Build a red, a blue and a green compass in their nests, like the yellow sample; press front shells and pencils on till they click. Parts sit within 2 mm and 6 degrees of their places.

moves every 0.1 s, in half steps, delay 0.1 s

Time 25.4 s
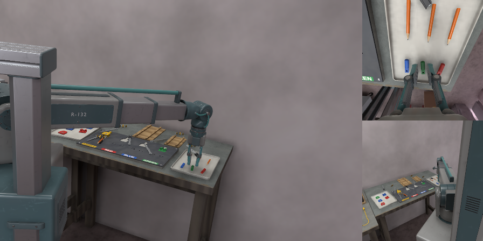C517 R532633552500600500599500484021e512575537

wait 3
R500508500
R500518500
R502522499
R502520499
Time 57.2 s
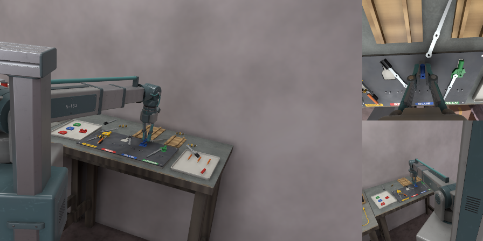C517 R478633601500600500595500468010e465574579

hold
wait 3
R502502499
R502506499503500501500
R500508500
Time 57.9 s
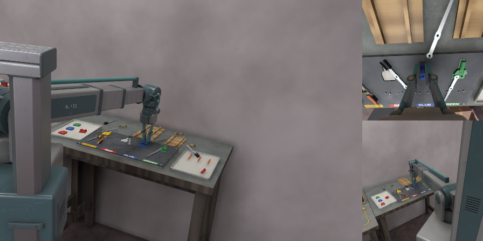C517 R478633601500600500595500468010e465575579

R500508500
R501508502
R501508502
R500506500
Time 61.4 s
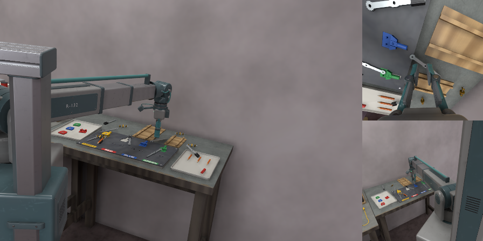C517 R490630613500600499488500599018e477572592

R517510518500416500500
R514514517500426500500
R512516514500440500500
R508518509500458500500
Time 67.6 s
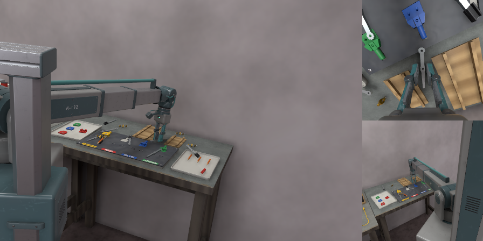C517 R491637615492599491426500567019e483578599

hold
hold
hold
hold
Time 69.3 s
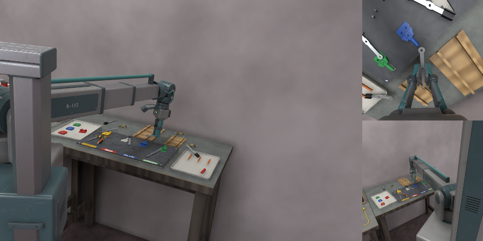C517 R488629611491599495456500590010e480572593

R476498466501590497500
R476500466500590496500
R474500467500590496500
R474500467498590497500
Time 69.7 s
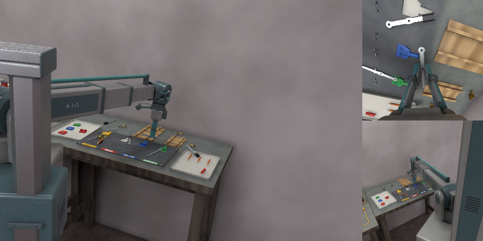C517 R484629605492600501507500600010e475571584

R473500465498590497500
R476500466498590497500
R475500464498590497500
R476500466498590497500
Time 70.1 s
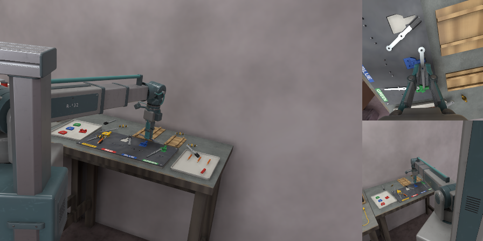C517 R479629599495600503556500583010e469571576

R474500467497590499500
R474500467497590499500
R473500465497590499500
R475500464497590499500
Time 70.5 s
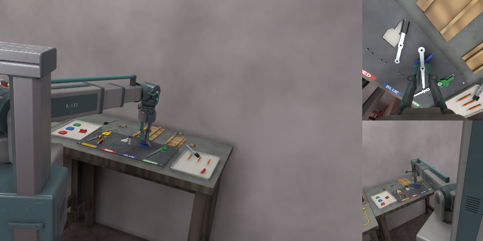C517 R475629594498600504590500543010e463571570

R475502464496590500500
R476504466496586500500
R477506467496582500500
R480508473496572500500
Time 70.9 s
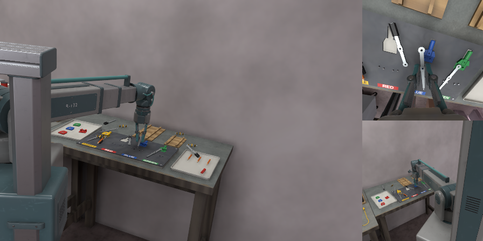C517 R471629588500600502600500492010e458571565

R483510478498560501500
R488516484498542501500
R492518491498526501500
R497516495498514501500
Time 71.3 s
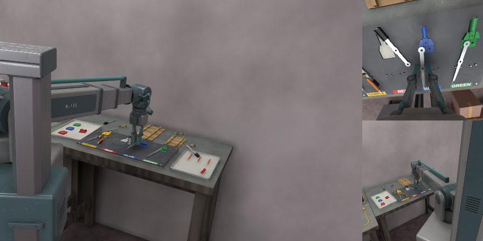C517 R468631583500600500590500456010e455572562

hold
hold
hold
hold
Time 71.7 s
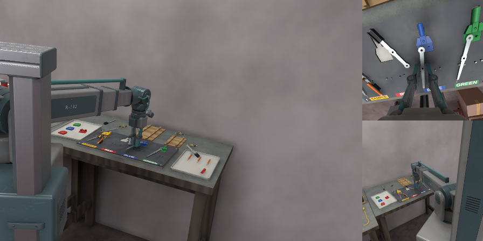C517 R467633583500600500587500450010e455574561

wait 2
R499502498501500502500
R499504498502502503500
hold
R499504498
R500504500
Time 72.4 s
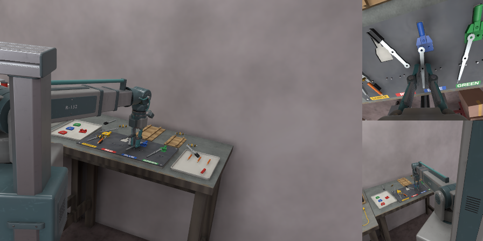C517 R467633582498600500586502450010e455574561

R500506500
R500508500
R500508500
R500508500
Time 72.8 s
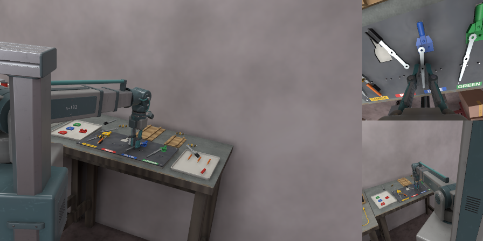C517 R467635582498600500586502450010e455575561

R500506500
hold
hold
R500502500500500500508
R500500500
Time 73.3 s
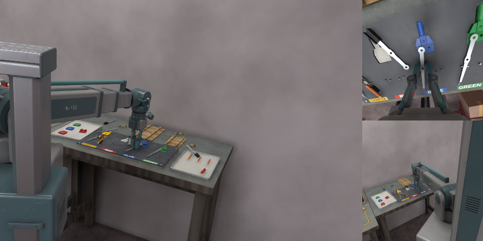C517 R467635582498600500586502450010e455576561

hold
hold
hold
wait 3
R500492500
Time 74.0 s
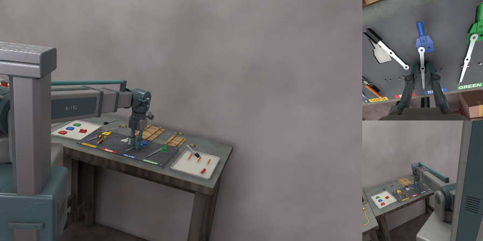C517 R467635582498600500586502450019e455576561

R500484500500504500500
R498478504500518500500
R496478509500538500500
R493482516500562500500
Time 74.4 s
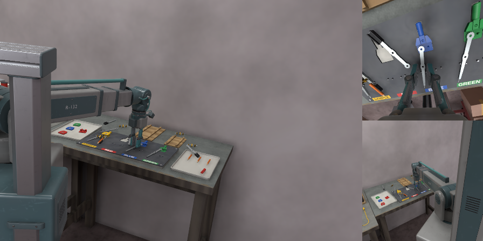C517 R467633583498600501583502445019e455574561

R490488519500578500500
R489492520500586500500
R488496523500590500500
R488498523500592500500
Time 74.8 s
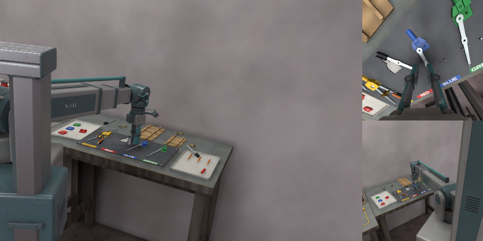C517 R465631586499600501552502414019e454572563

R490500522500592500500
R490500522500592500500
R490500522500592500500
R488500523498592501500
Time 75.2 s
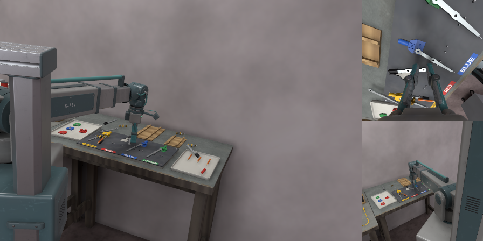C517 R463630590500600501500501400019e452572566

R487500521498590501500
R489500520500590500500
R489500520500592500500
R490500522500592500500
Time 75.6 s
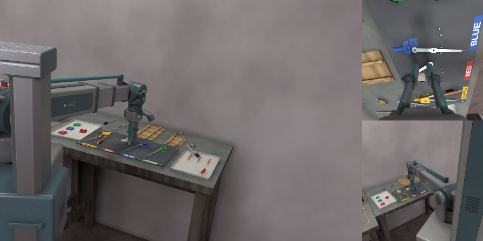C517 R461630593500600501449501414019e450572570

R488500523500592500500
R490500522500588500500
R489500520500584500500
R491500517500574500500
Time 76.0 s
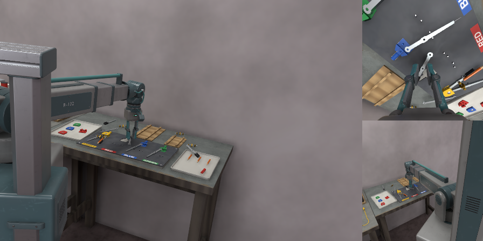C517 R459630597501600500412501452019e449572574

R493500516500562500500
R494502510501544502500
R497502506501530502500
hold
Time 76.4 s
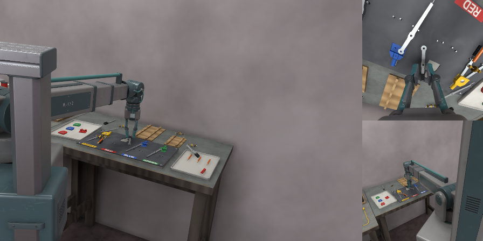C517 R458631600500600500401500484019e448572577

R499502503500508500500
hold
hold
hold
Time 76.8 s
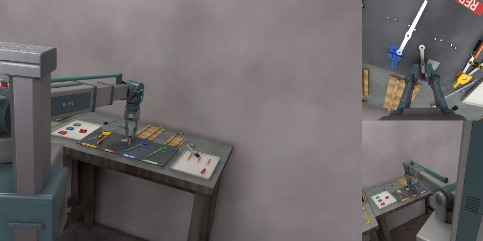C517 R458631600500600500401500489019e448572577

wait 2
R499506498
R500514496
R501520497
R499522498
R500518500
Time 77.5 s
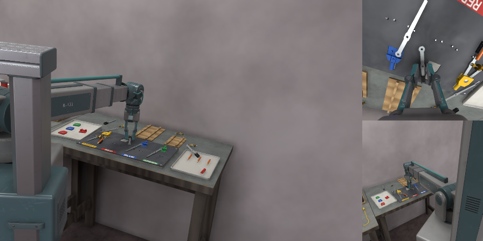C517 R458633600500600500401500489019e448574577

R500514500
hold
R500504500
hold
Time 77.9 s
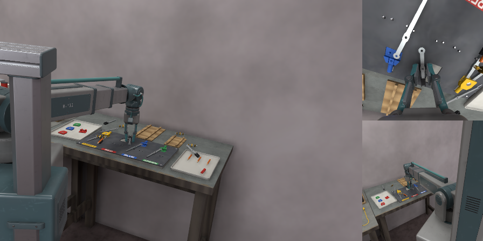C517 R458635600500600500401500489019e448576577

R500500500500500500490
hold
R500500500
hold
R500500500500500500497
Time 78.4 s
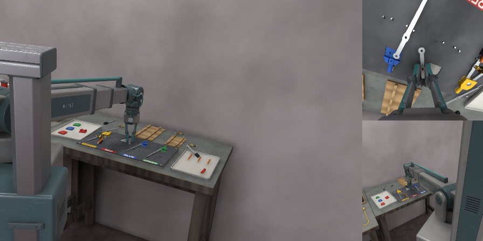C517 R458635600500600500401500489011e448576577

hold
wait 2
R500494500
R500486500500498500500
R502476496500484500500
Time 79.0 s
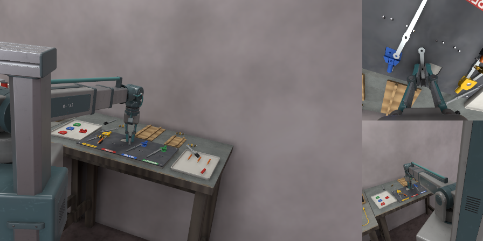C517 R458635600500600500401500489010e448576577

R507472492500466500500
R511474487500444500500
R515482482500428500500
R517490481498418501500
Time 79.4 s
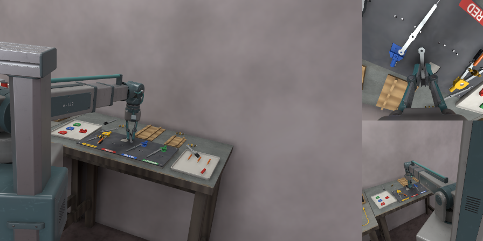C517 R459631599500600500404500473010e448573576

R519494480500414500500
R519496480500412500500
R518498478500412500500
R518498478499412498500
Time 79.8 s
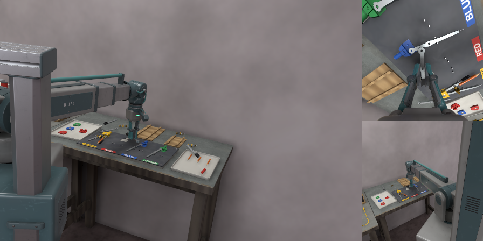C517 R462630595500600500428500431010e451571573

R519500480499412498500
R519500480500412500500
R519500480500412500500
R518500478500412500500
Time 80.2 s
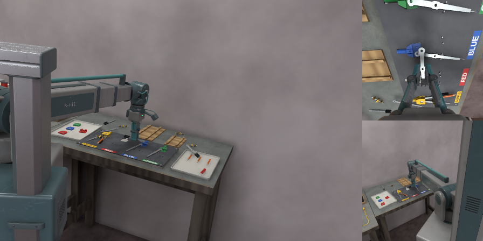C517 R465630592500600500471500404010e453571570

R518500478500412500500
R518500478500412500500
R519500480500412500500
R517500481500412500500
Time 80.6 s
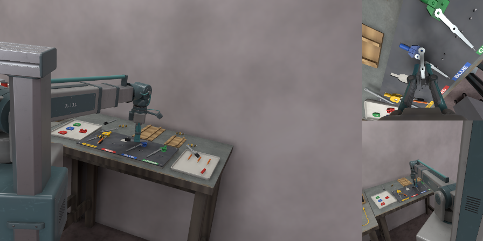C517 R468630588500600500523500403010e456571566

R517500481500412500500
R518500478499412498500
R518502478499412498500
R516504479499414498500
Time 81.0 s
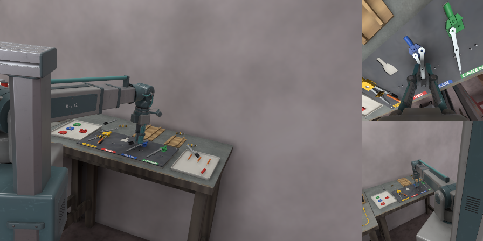C517 R471630585500600500568500427010e458571563

R515506482500420500500
R514508485498430501500
R513510486498442501500
R508512491500460500500
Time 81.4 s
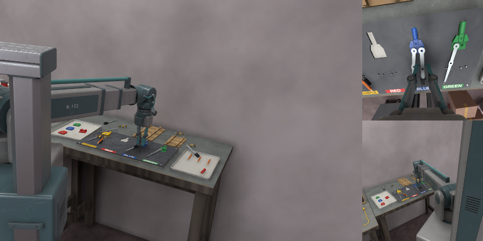C517 R474630581500600500594500466010e460572560

R506514494500474500500
R502510496500486500500
R502508499
hold
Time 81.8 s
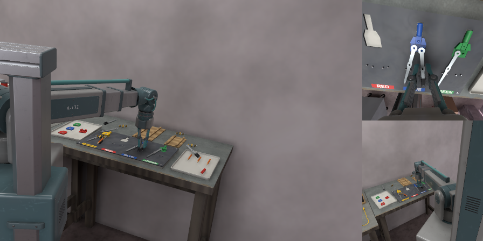C517 R475633580500600500599500485010e461574559

hold
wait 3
R500502500500498500500
R500504500
R500508500
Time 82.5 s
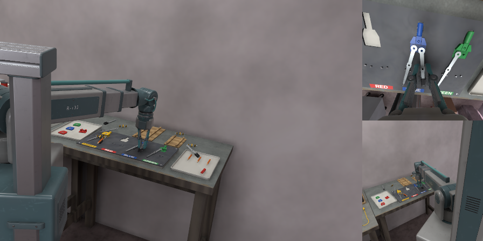C517 R475633580500600500599500486010e461574559

R500508500
R500508500
R500508500
R500508500
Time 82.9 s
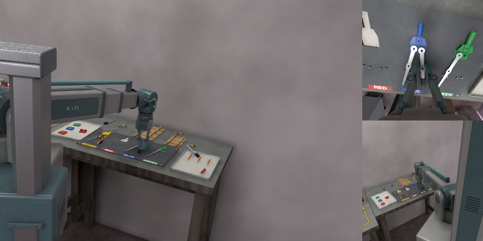C517 R475634580500600500599500487010e461575559

R500508500
hold
hold
R500500500500500500508
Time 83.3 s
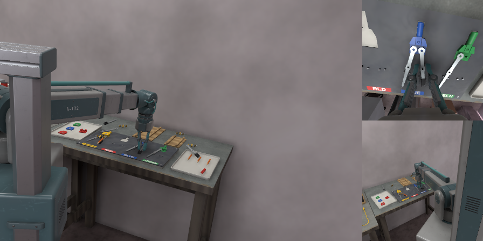C517 R475635580500600500599500487010e461576559

hold
hold
hold
hold
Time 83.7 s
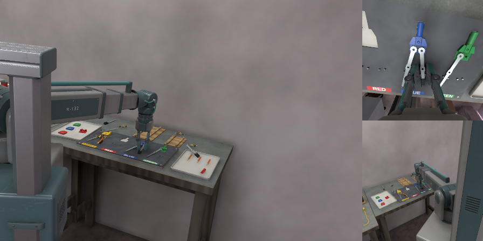C517 R475635580500600500599500487018e461576559

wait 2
R500492500
R498482501
R485466506
R466458517500498500527
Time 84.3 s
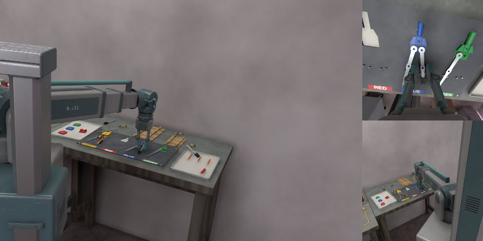C517 R475634580500600500599500487019e461575559

R436462533
R409476546500496500500
R391490556500496500500
R383496558500496500500
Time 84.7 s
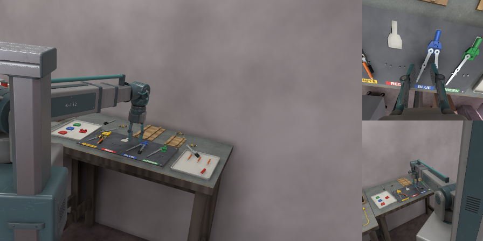C517 R464628586500600500599500488040e454570563

R382500559500496500500
R382500559501496502500
R382500559501494502500
R383500561
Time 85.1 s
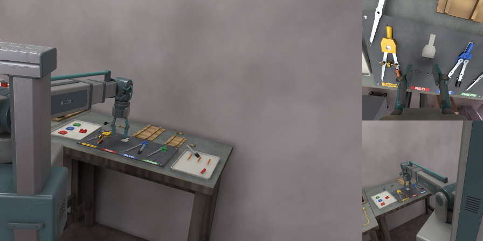C517 R444628596501600500600499491046e437570571

R382500559501494502500
R382500559
R382500559500496500500
R382500559500496500500
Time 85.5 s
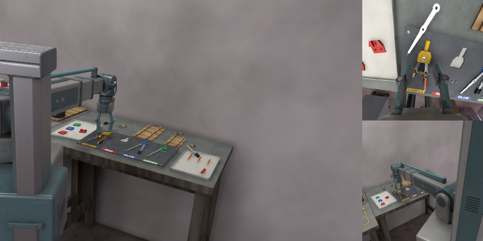C517 R423628606500600500600500493046e420570580

R386502559500494500500
R395506554
R412518544501496502500
R432528535
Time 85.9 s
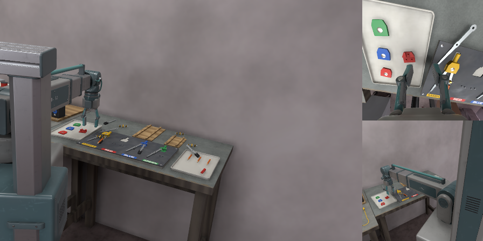C517 R404628616501600500600499496046e404570590

R459532521
R479528512
R492520502
R497512499
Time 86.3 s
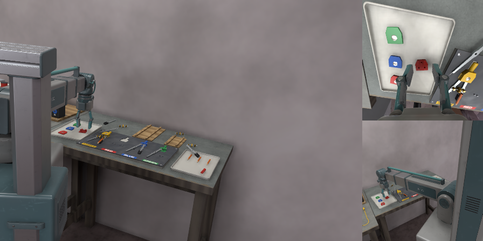C517 R397633619500600500600500497046e396574594

hold
hold
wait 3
R500506500
R497512499500498500500
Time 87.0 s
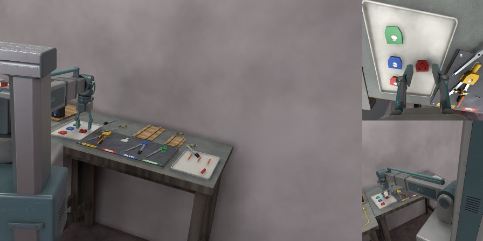C517 R397634619500600500600500497046e396575594

R497516499
R499516498
hold
hold
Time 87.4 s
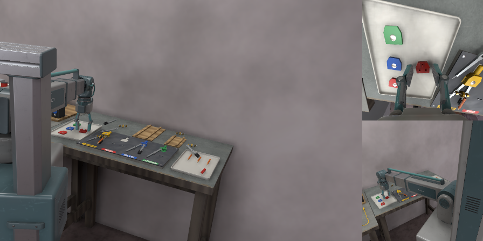C517 R397637619500600500600500498046e396577594

hold
R500500500500500500484
hold
hold
hold
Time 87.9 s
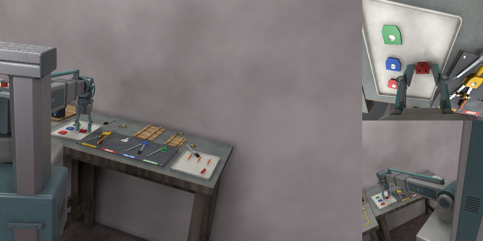C517 R397637619500600500600500498043e396578594

hold
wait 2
R500500500500500500495
hold
hold
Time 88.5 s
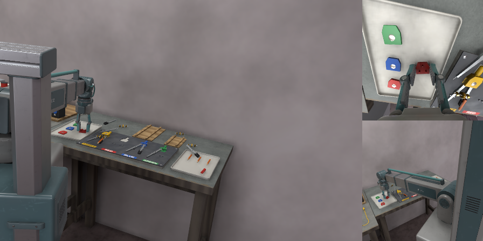C517 R397637619500600500600500498033e396578594

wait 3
R500494500
R502484499
R513462495500502500500
R531446489500506500500
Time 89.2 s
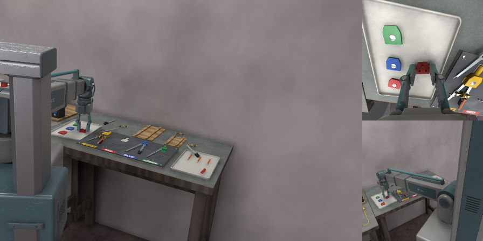C517 R397636619500600500600500498033e396577594

R567448480500512500500
R600460470500516500500
R624480463500520500500
R633490458500522500500
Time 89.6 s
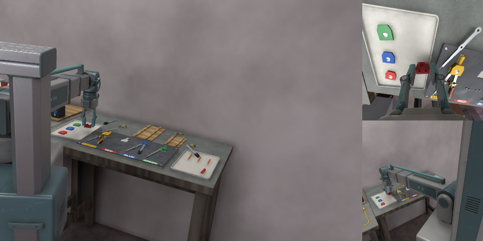C517 R406628616500600500600500492033e404570591

R634498457499522498500
R634500457499522498500
R631502459499520498500
R625504460500520500500
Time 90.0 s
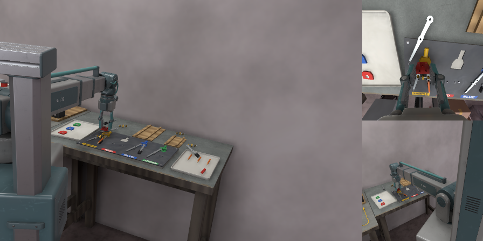C517 R429627609500600500598500480033e423569585

R606516467500516500500
R584526474499514498500
R553532483
R528530493
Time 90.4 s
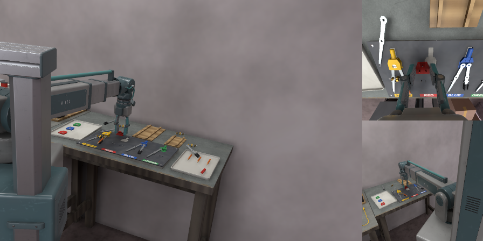C517 R448629603499600500595501470033e439571580

R510522497500502500500
R504514500
R500506500
hold
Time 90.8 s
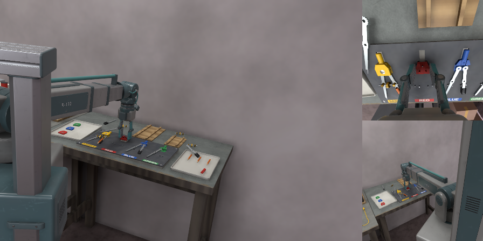C517 R452633602500600500595500468033e442574579

hold
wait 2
R500502500
R502506499502500499500
R502508499
